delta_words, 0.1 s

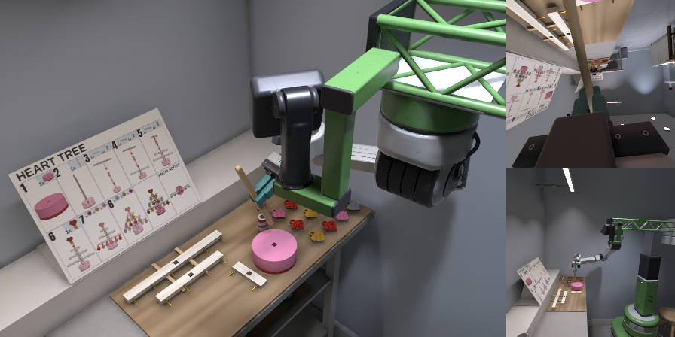R -21 734 904, -69 41 -60, 68 7 -73, 11. Base. Camera 962, -3 58 81, 100 4 0

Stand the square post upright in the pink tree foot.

R right 16 up 2 away 2 tipnear 8 ccw 1 tipleft 6 close 11
